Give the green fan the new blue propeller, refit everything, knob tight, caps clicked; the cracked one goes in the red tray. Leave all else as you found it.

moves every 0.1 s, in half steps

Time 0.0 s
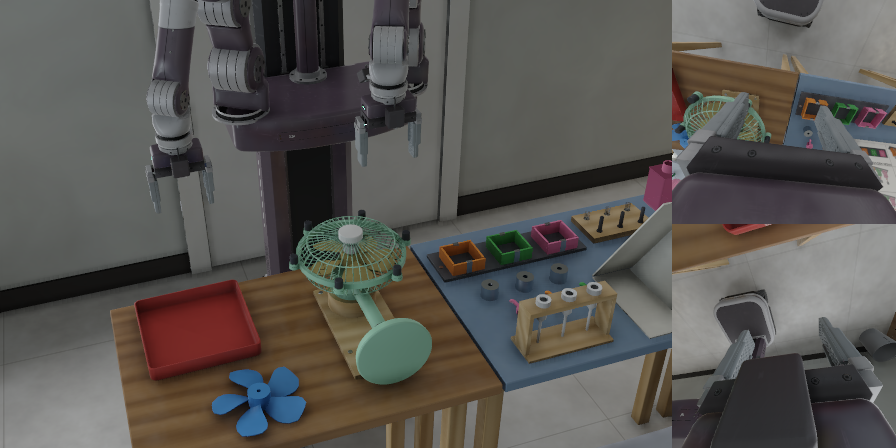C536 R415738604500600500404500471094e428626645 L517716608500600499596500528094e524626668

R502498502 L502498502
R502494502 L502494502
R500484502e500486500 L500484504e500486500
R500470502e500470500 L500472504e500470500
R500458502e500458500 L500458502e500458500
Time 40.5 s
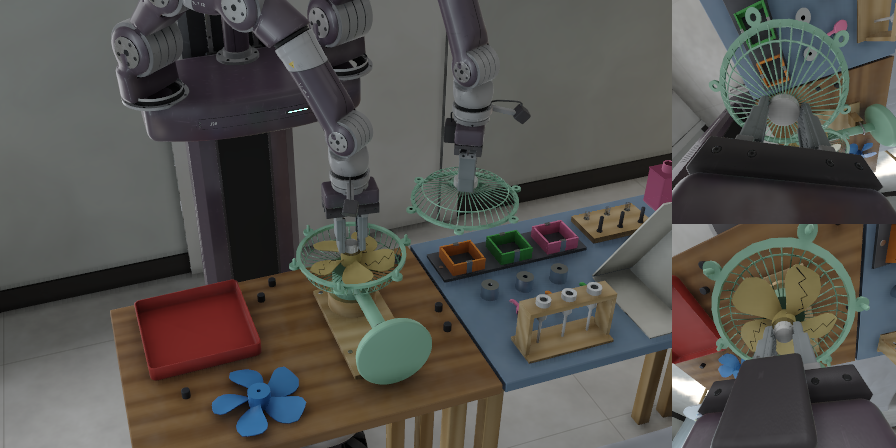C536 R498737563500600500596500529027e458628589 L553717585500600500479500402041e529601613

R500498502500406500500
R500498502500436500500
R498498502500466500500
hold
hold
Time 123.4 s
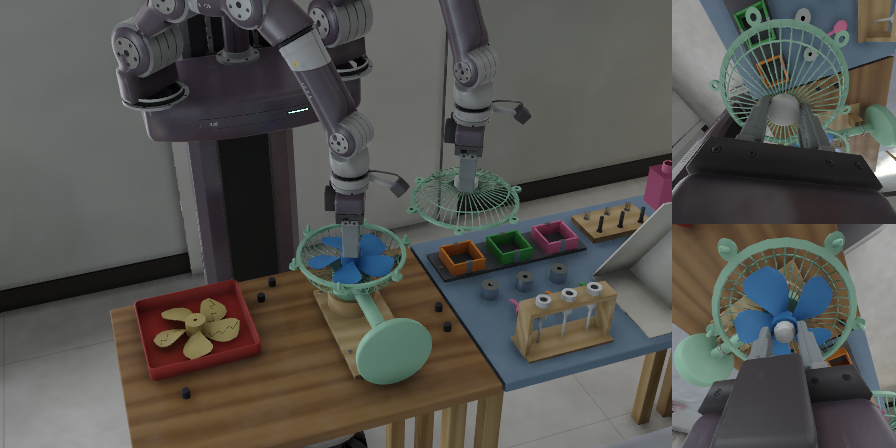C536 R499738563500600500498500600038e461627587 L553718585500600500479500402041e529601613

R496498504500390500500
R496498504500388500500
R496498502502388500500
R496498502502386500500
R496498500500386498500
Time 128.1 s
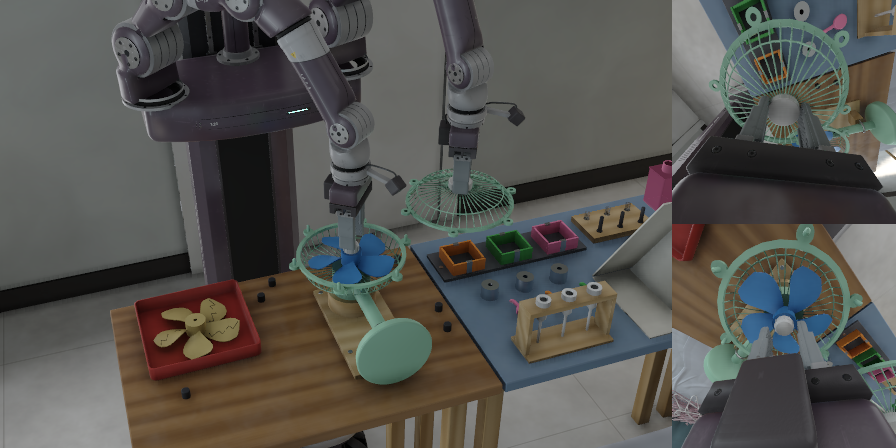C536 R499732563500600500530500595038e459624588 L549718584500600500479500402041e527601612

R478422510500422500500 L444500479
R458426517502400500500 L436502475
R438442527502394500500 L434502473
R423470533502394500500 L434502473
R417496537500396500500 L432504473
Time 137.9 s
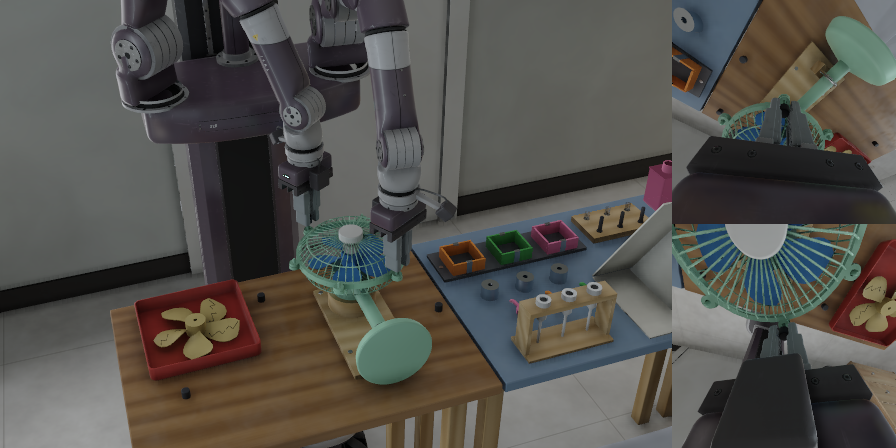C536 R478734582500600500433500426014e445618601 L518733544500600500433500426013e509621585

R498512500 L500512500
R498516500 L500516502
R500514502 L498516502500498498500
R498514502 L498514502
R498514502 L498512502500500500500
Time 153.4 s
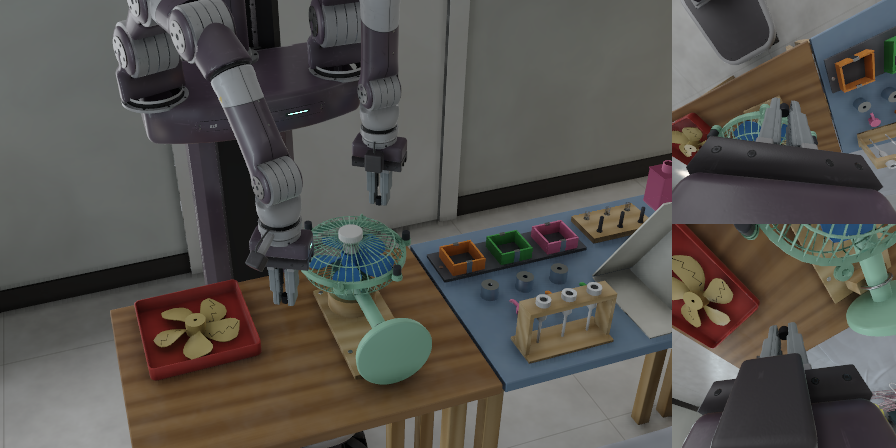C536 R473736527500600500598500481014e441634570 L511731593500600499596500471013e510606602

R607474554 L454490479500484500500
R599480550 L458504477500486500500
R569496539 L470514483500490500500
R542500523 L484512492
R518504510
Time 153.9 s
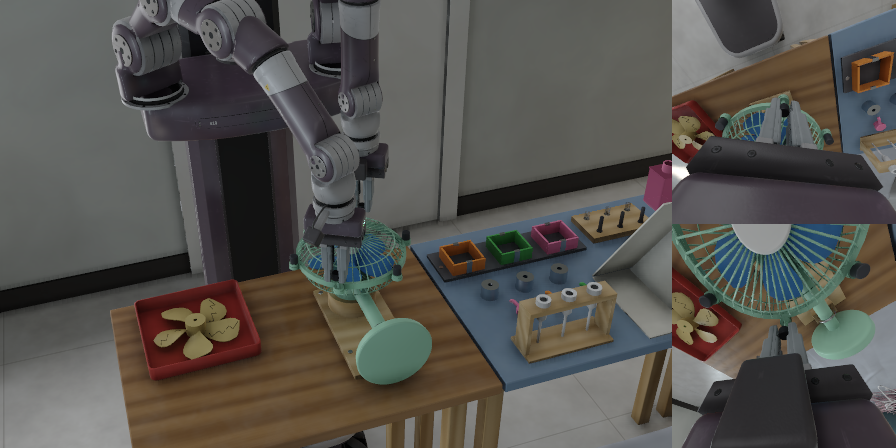C536 R492734536500600500598500480014e452635576 L504733589500600500598500479013e502607597

L498502500
R498498502500502498500
hold
hold
R500506502 L498506502
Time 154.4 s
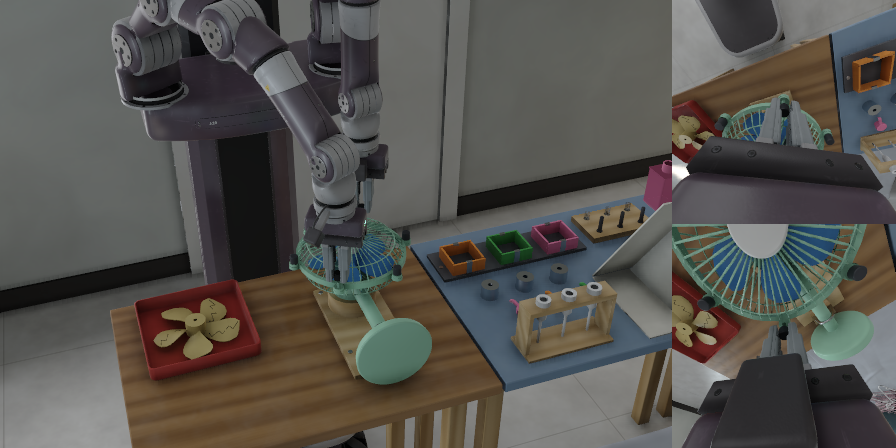C536 R492734536501600500598499479014e452636576 L504733589500600500598500479013e502607597

R500514502 L498512504500498500500
R500516502 L498516504
R500514502500500500500 L498514502
R498514502 L498514502
R498514502 L500512502
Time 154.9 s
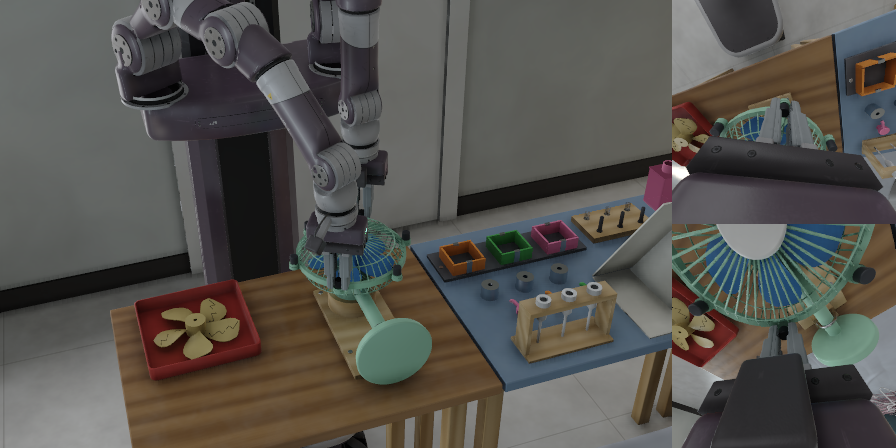C536 R493738537500600500598500479014e453638576 L504737589500600500598500480013e502611598

R498518502 L500516502
R498526502 L500520502
R498526502 L500522502
R498524502 L498516502
R498510502 L498504502
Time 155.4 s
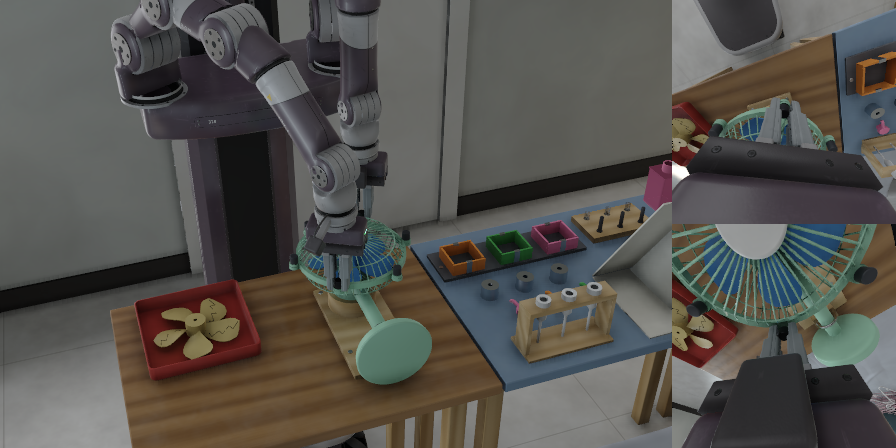C536 R493738536501600499598499479014e453640575 L504738589501600499598499480013e502612598

R498496502 L498494502
R498494502 L498492502
R498492502
hold
hold
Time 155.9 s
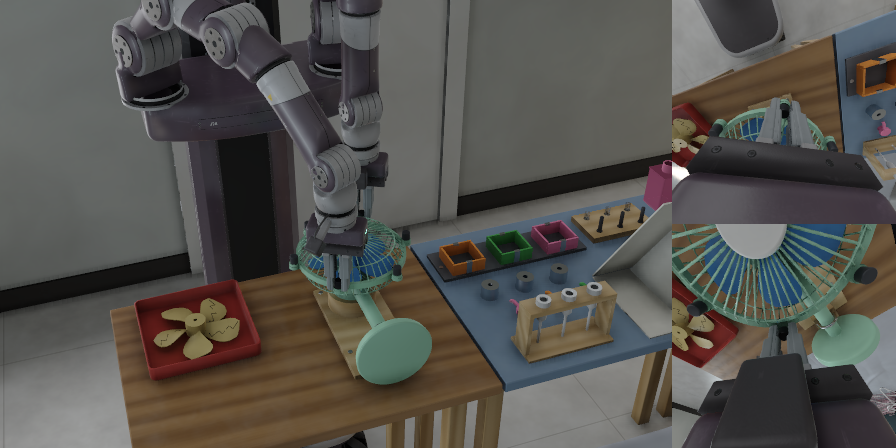C536 R493738536500600500598500479014e453639576 L504738589500600500598500480013e502611598

R498498502 L498498502
hold
hold
hold
hold
hold
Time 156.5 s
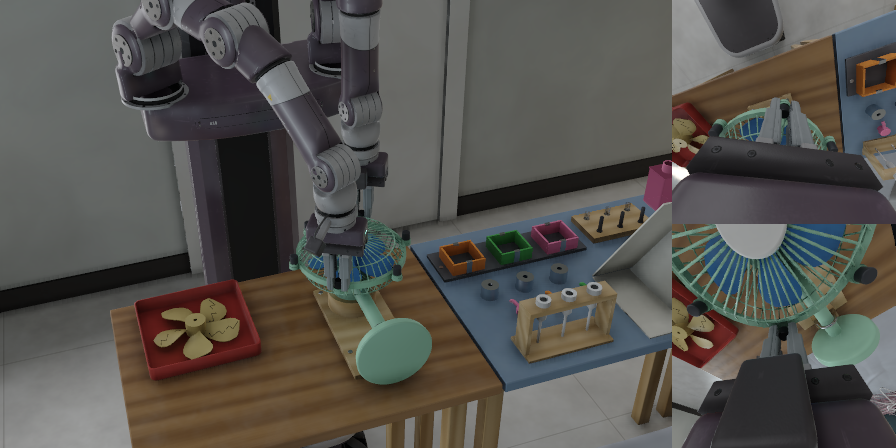C536 R493738536501600500598499479014e453639576 L504738589500600500598500480013e502611597

hold
hold
R498498500500500500540 L498498502500500500540
R498498500500500500540 L498498502500500500540
R498498502500500500534 L498500502500500500534
hold
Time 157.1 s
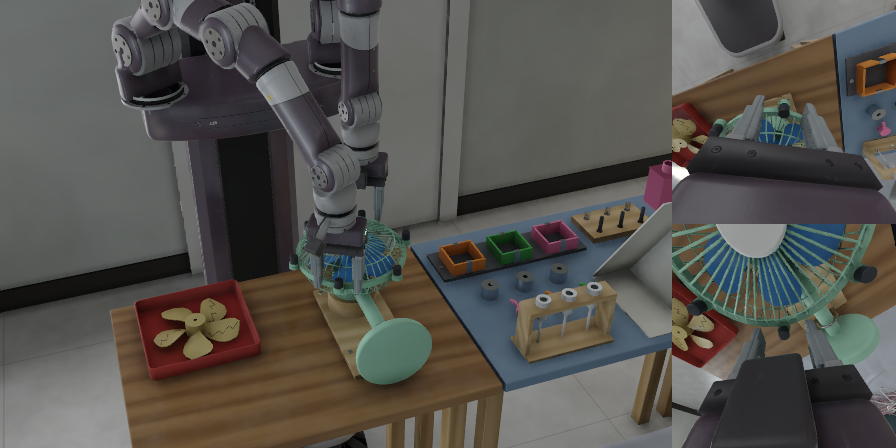C536 R493738536501600500598499479059e453639575 L504738589500600500598500480053e502611597

hold
hold
R498496502 L498494502
R498478502 L498478502
R494464502 L502464502
R476464502 L516466506
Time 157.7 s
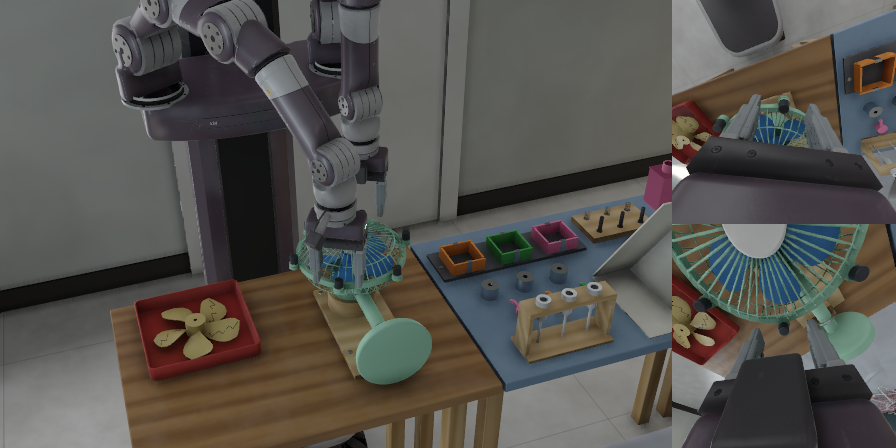C536 R492734536501600500598499479062e452636576 L504734589500600500598500480062e502607598

R454472503500500502500 L534474511
R428470503 L556472515
R406464502 L576466521500500500500
R396460504 L584464526
R400464504 L582468527
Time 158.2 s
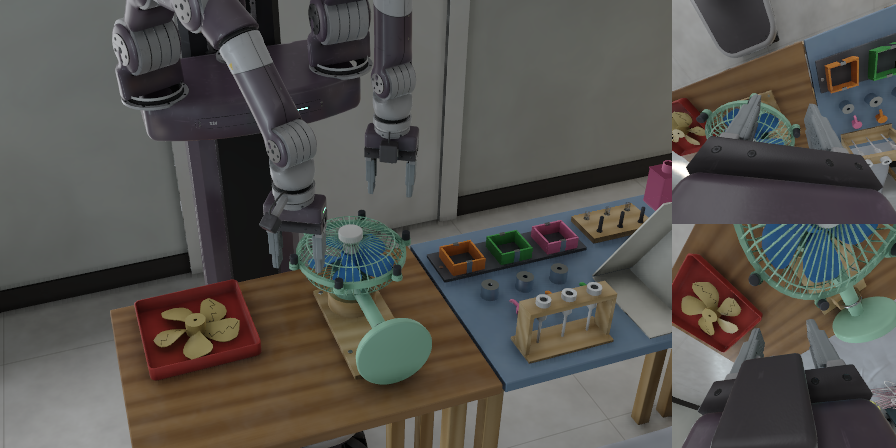C536 R473726537500600500598500479062e440623578 L520725593499600499598501479062e515599605

R418472505 L566476525
R442480503 L548480515
R468488501 L526488506
hold
hold
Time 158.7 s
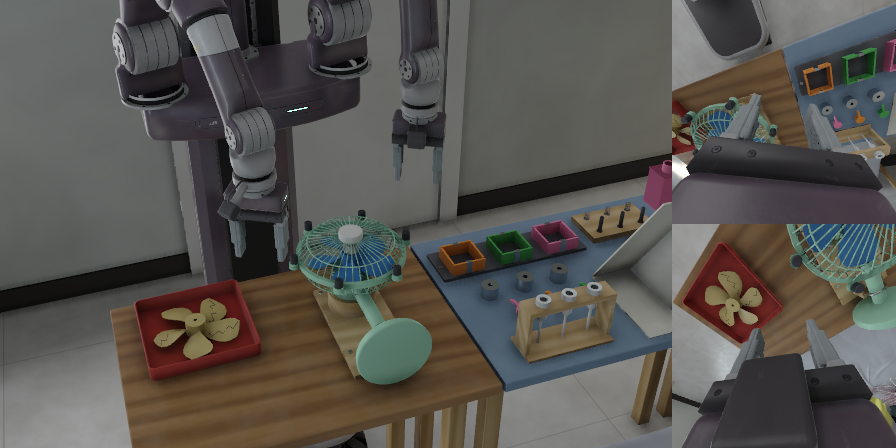C536 R460722538500600500598500479062e433617580 L531721596500600500598500480062e521597611

hold
hold
hold
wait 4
L500498502
hold
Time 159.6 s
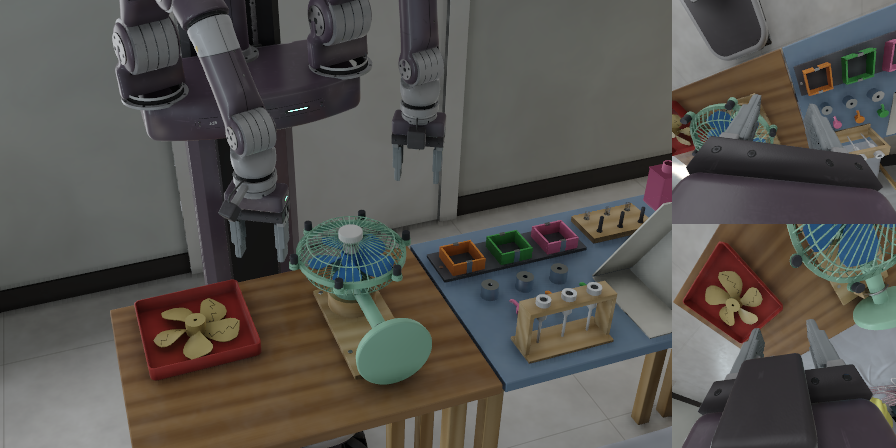C536 R461722537500600500598500479062e433617580 L531721596500600500598500480062e521597611

hold
hold
hold
hold
hold
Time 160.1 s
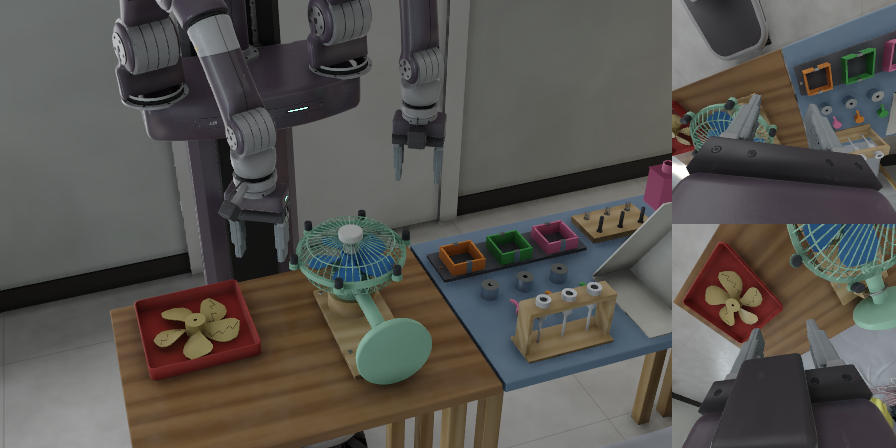C536 R461722537500600500598500479062e433617580 L531721596500600500598500480062e521597611

done
